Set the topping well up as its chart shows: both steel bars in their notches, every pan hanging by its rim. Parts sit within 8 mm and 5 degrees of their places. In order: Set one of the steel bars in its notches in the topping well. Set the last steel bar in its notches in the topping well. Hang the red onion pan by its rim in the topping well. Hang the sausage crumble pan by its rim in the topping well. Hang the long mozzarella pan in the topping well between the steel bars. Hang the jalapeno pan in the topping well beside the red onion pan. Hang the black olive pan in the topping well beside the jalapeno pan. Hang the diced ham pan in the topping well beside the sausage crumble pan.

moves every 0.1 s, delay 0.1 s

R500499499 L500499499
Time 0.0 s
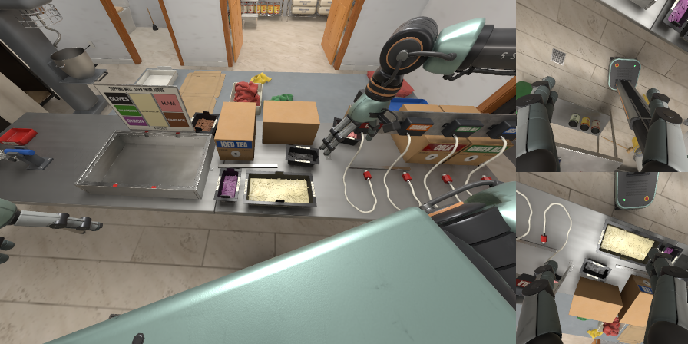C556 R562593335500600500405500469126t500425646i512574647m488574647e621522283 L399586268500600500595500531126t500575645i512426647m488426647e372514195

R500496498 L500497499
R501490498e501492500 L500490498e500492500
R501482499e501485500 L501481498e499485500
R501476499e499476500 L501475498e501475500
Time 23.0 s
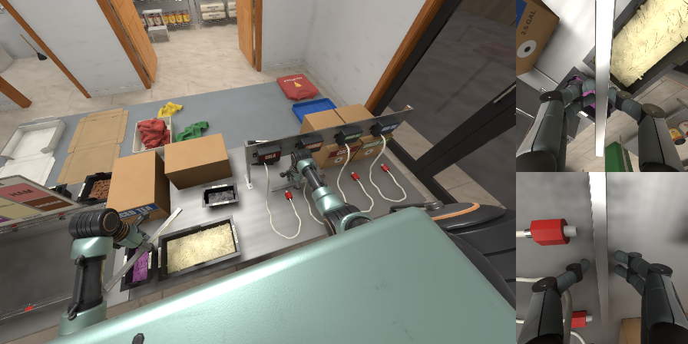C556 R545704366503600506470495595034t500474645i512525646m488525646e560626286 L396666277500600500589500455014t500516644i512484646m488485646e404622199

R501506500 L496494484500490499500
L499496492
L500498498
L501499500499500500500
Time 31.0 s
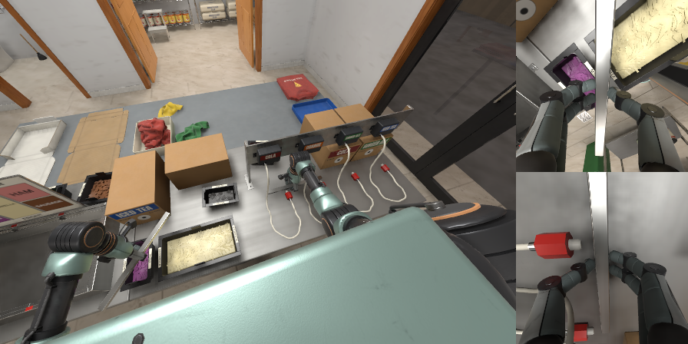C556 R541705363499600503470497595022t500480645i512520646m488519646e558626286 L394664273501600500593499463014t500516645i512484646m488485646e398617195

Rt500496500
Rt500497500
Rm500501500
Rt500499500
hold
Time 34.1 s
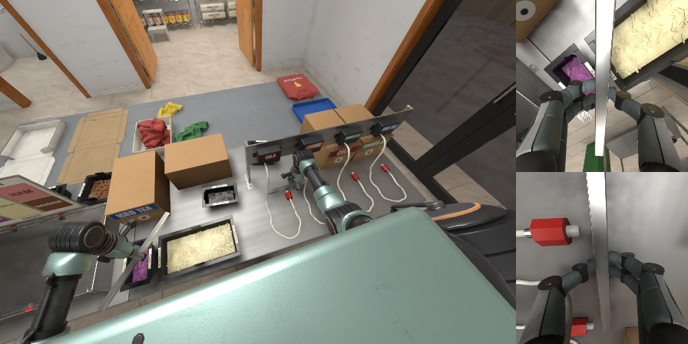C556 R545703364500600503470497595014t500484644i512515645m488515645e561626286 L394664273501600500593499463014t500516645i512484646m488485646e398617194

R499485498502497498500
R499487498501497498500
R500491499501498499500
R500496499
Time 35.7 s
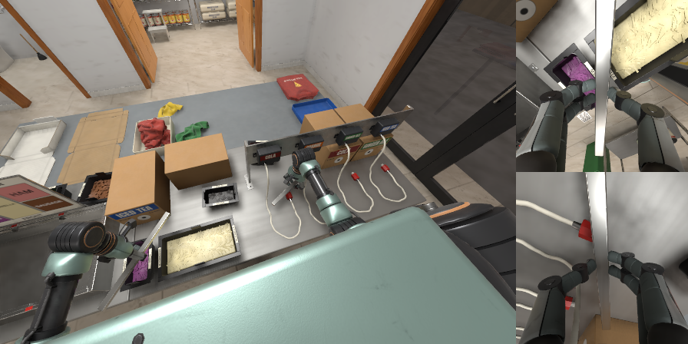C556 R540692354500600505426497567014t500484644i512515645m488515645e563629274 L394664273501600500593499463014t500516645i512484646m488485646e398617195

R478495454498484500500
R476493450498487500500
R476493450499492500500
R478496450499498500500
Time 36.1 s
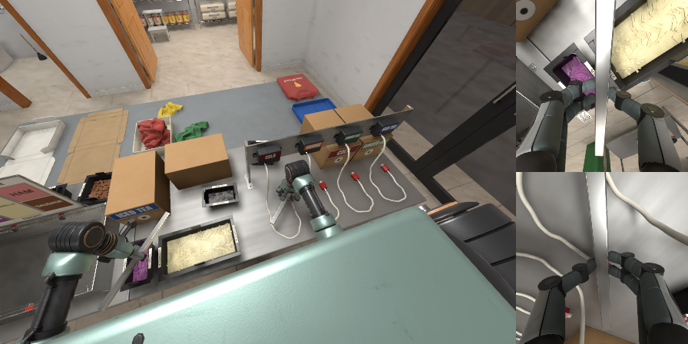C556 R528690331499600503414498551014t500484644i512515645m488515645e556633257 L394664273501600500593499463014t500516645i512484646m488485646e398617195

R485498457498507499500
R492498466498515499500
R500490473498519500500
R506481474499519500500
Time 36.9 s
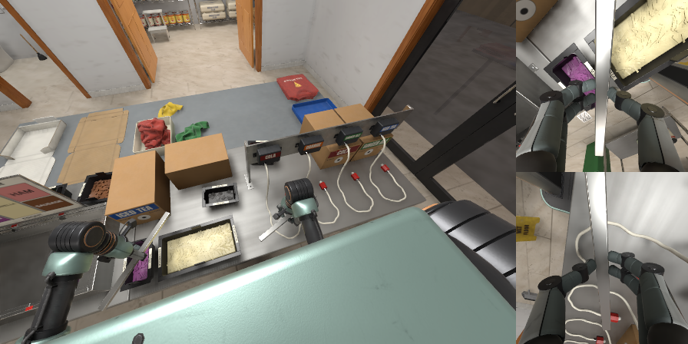C556 R530675308500600500445500584014t500484644i512515645m488515645e550630233 L394664274501600500593499463014t500516645i512484646m488485646e398618196

R505488493500505500500
R502495498
hold
hold
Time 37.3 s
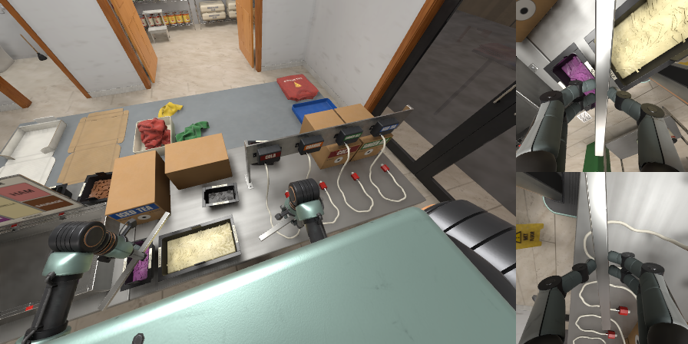C556 R530673307500600500447500585014t500484644i512515645m488515645e550629231 L394664274501600500593499463014t500516645i512484646m488485646e398618195

hold
B499506500
B498517500
B497531500
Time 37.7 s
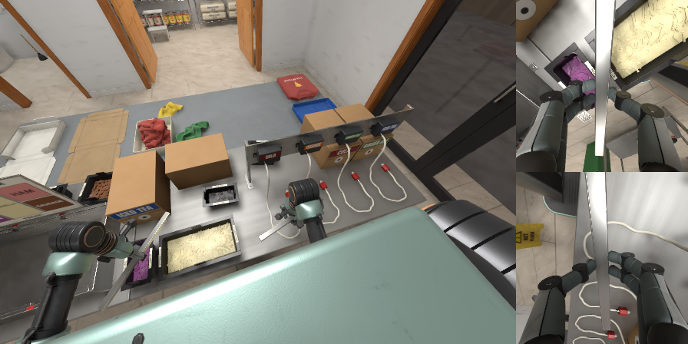C556 R529673307499600500447500585014t500484644i512515645m488515645e548629230 L393664273500600499593499463014t500516645i512484646m488485646e396617194

B495542500
B494552500
B493558501
B493564501
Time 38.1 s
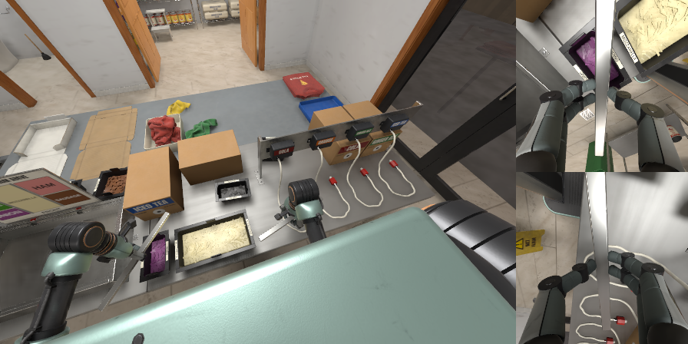C556 R530673307500600500447500585014t500484644i512515645m488515645e550629231 L394665273501600499593499463014t500516645i512484646m488485646e398617195

B492566500
B492564500
B493560500
B494556500
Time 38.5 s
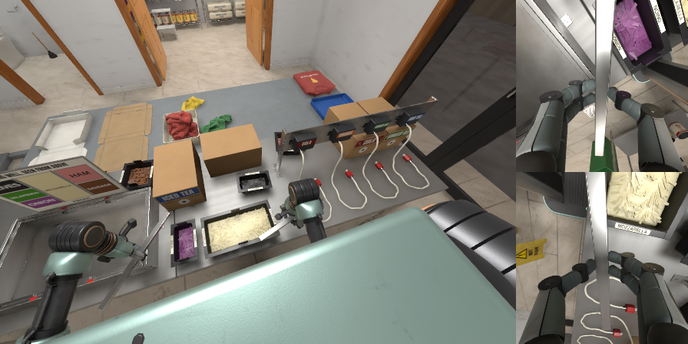C556 R531673307500600500447500585014t500484644i512515645m488515645e554629233 L395665274501600500593499463014t500516645i512484646m488485646e402618197

B495547500
B495536501
B497524501
B498513500
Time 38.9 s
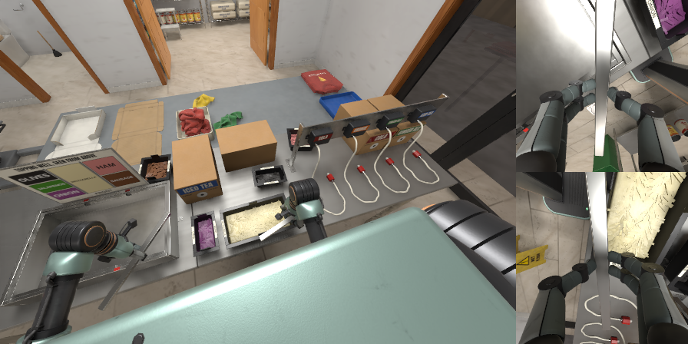C556 R532672307501600500447500585014t500484644i512515645m488515645e553629233 L396665274501600500593499463014t500516645i512484646m488485646e401618196

hold
R504500501
hold
hold
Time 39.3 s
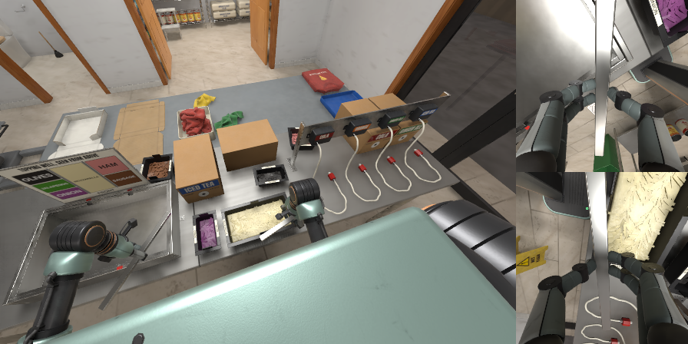C556 R530673307500600500447500585014t500484644i512515645m488515645e550629231 L394664274501600500593499463014t500516645i512484646m488485646e398618195

hold
hold
hold
hold
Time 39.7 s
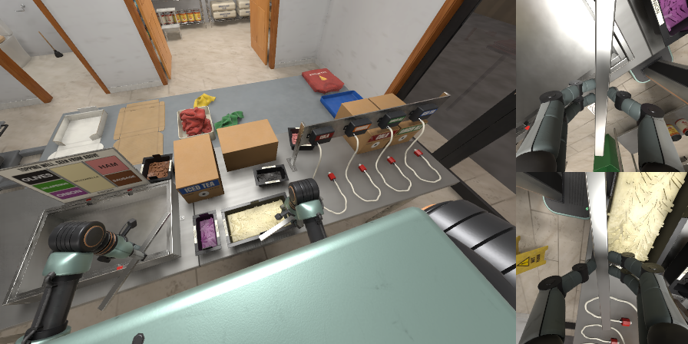C556 R531673307500600500447500585014t500484644i512515645m488515645e551629232 L394665274501600500593499463014t500516645i512484646m488485646e399618196

hold
L501499501
L496501506500496500500
L491503513500492500500
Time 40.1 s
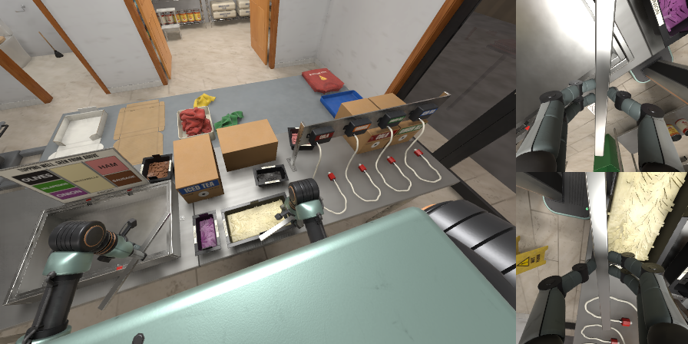C556 R530673307500600500447500585014t500484644i512515645m488515645e550629232 L393665275501600500594499465014t500516645i512484646m488485646e399618197

L485506523500488500500
L480508531500484501500
L478509535501482501500
L478509535501482501500
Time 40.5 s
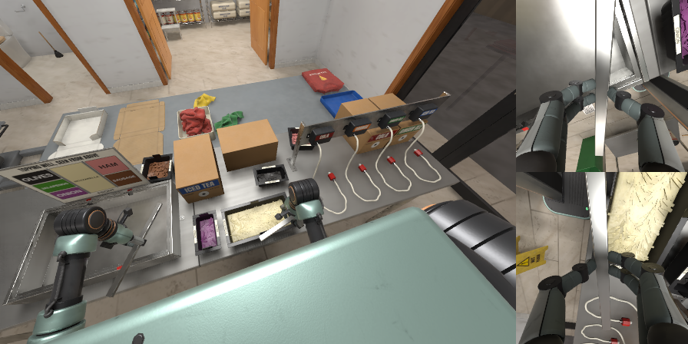C556 R530673307500600500447500585014t500484644i512515645m488515645e550629231 L385669287501600500599499486014t500516645i512484646m488485646e402623210

L477509534500481501500
L478509533500481501500
L478509533501482501500
L479508531501484501500
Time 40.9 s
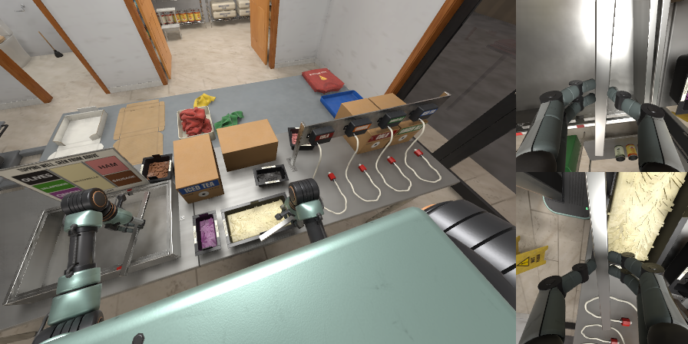C556 R530673307500600500447500585014t500484644i512515645m488515645e550629231 L375674302500600500599500514014t500516645i512484646m488485646e403623228

L484506524501487501500
L490504516500491501500
L496501508500495501500
hold
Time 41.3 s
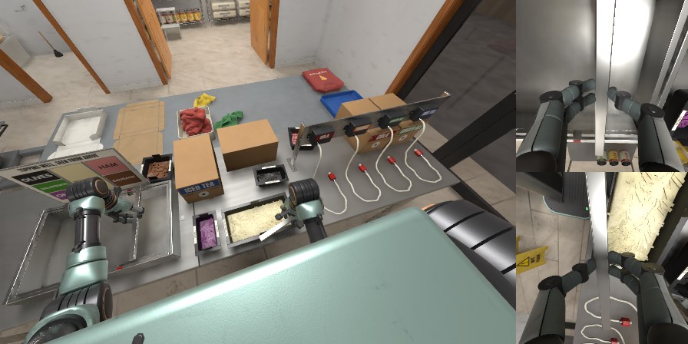C556 R531673307500600500447500585014t500484644i512515645m488515645e551629231 L370676310500600499596500528014t500516645i512484646m488485646e403621237

L501498498501500501500
hold
hold
L491497497
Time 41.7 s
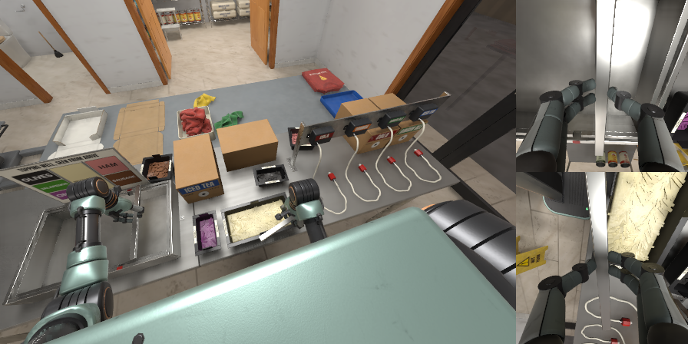C556 R530673307500600500447500585014t500484644i512515645m488515645e550629231 L370676310499600500596501528014t500516645i512484646m488485646e403621237

L480497494
L471499492
L470504490500500499500
L476510492
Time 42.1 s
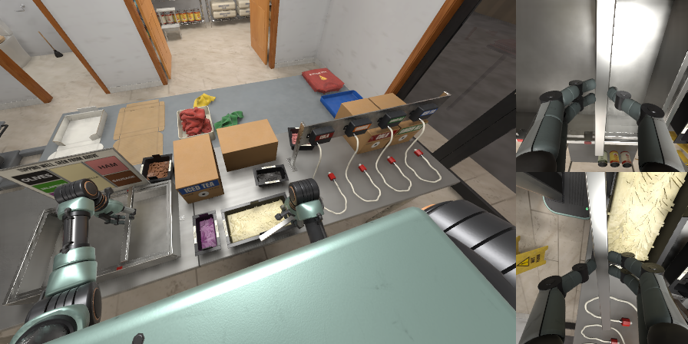C556 R530673307500600500447500585014t500484644i512515645m488515645e551629231 L359677307500600500596500528014t500516645i512484646m488485646e397617236

L486515495
L495518497
L500517499
L502514499
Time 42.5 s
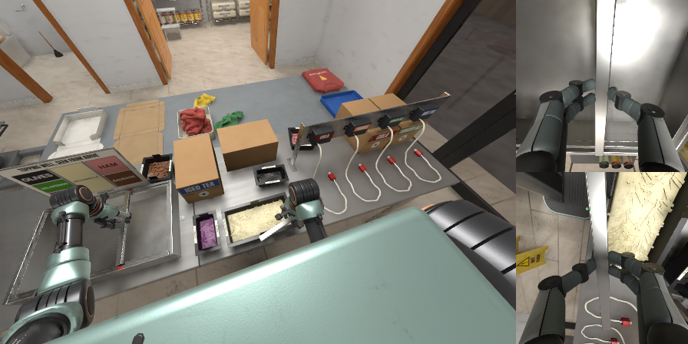C556 R531673307500600500447500585014t500484644i512515645m488515645e551629231 L355685306500600500596500528014t500516645i512484646m488485646e396616238

L501508499
L501504499
Rt500519492i500483493
hold
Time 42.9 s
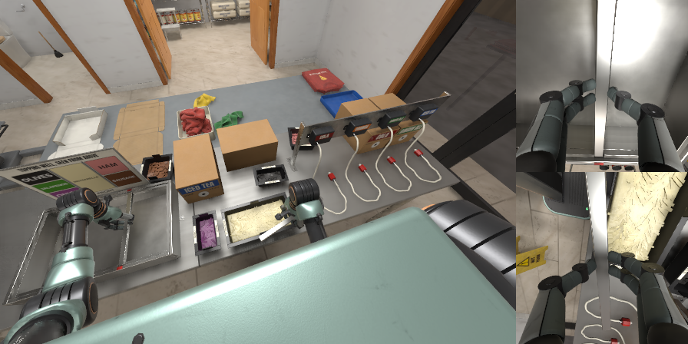C556 R530673307500600500447500585014t500484644i512515645m488515645e550629231 L355687306500600500596500528014t500516645i512485646m488485646e397617239

hold
L501500499t500485494i500512496m500512496
Lt500507503i500487504m500487504
Lt500548502i500459504m500459504
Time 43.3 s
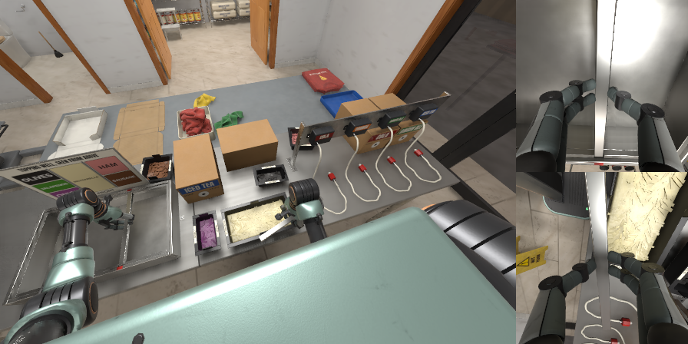C556 R530673307500600500447500585014t500484644i512515645m488515645e550629231 L355687306500600500596500528016t500517645i512483646m488484646e397617239

Lt500575489i500425490m500425490
Lt500575479i500425480m500425480
hold
Lt500521486i500476485m500476485
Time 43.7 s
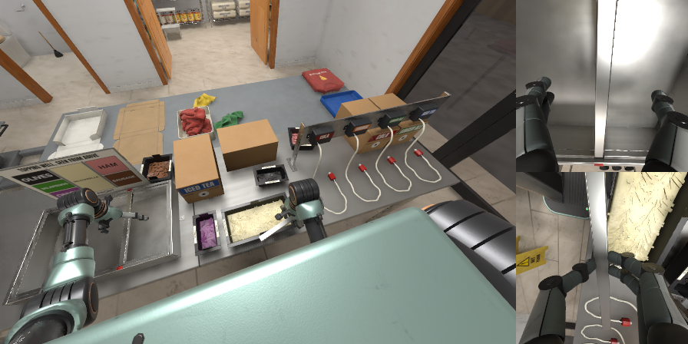C556 R531673307500600500447500585014t500484644i512515645m488515645e551629231 L355688306500600500596500528126t500594632i512406635m488406635e397617239

Lt500508493i500492493m500492493
hold
hold
R502497500500502500500 L501492499t500492506i500509505m500509505
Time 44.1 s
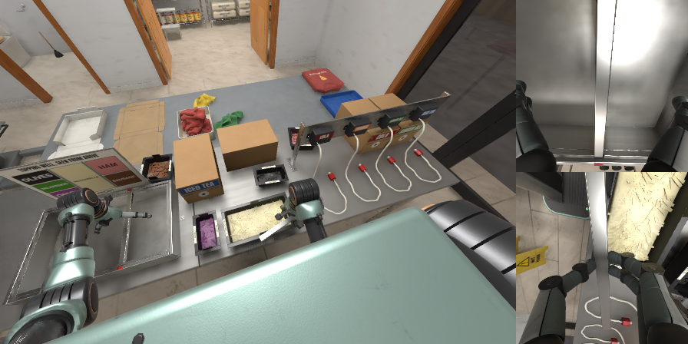C556 R530673307500600500447500585014t500484644i512515645m488515645e550629231 L355688306500600500596500528126t500602626i512398629m488398629e397617239

R504496500500505500500 L501486499t500490509i500506504m500506504
R507493501500509500500 L506481499500503500500t500495504i500506503m500506503
R509491501500513500500 L513480498501506501500t500496503i500505503m500505503
R511489502500515500500 L521483497503510501500i500503502m500503502
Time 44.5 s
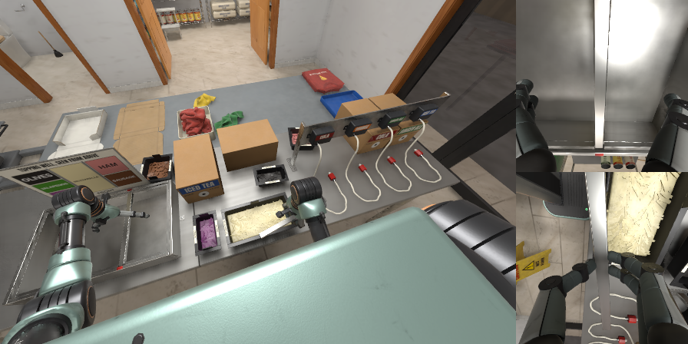C556 R533670307500600500461500592014t500484644i512515645m488515645e555630233 L358680306499600501598501522126t500594632i512407634m488407634e397617236

R513488502500517500500 L527487496505514501500t500492505i500507504m500507504
R513488502500518500500 L531491496506516500500t500501500i500501501m500501501
R512488502500519500500 L533494496506516500500t500493505i500508505m500508505
R512489502500518500500 L532495496506516500500t500502499i500499499m500499499
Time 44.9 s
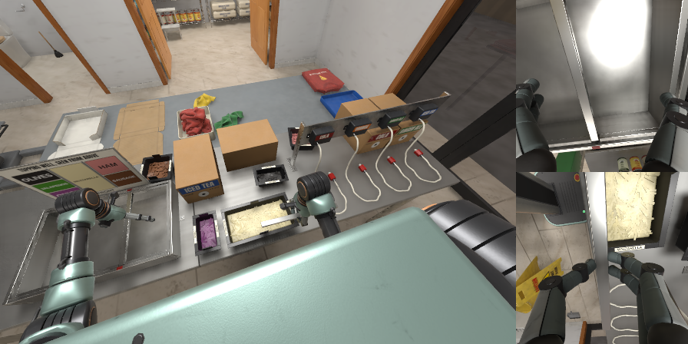C556 R538665309500600500487500599014t500484644i512515645m488515645e565630238 L371677304499600510600501499126t500589636i512412637m488412638e400622226

R512489502500518500500 L532496497506517499500i500499499
R511490500500518500500 L532497497505517499500
R509491497500518500500 L531497496505516499500
R507492494500518500500 L531497496506516498500
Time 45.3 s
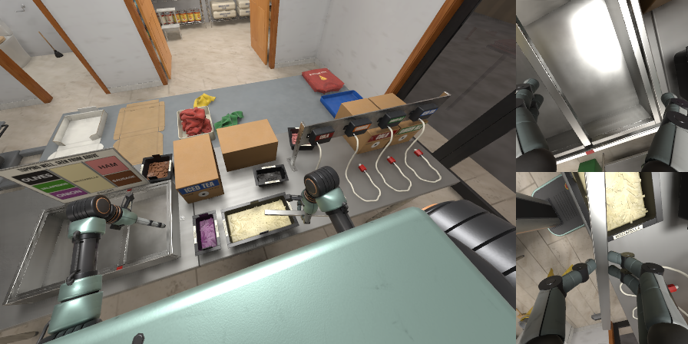C556 R542661309500600500513500599014t500484644i512515645m488515645e576628242 L384676303504598517597501475126t500591634i512410636m488410635e405625218

R506492492500518500500 L532498496506517498500
R505493491501518500500 L532498496505517498500
R504494491500518500500 L531498496505517497500
R504495494500518500500 L531499497505517496500
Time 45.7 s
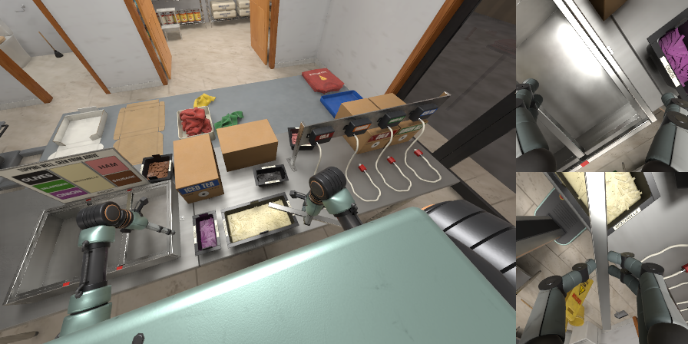C556 R544659306500600500536500593014t500484644i512515645m488515645e582626241 L396675303511597523589501454126t500592634i512410636m488409635e410627213

R504495499500518500500 L531499497505516497500
R505495505500519500500 L532499497505517497500
R506494510500518500500 L531499496504517496500
R507494515500518500500 L531499497504517495500
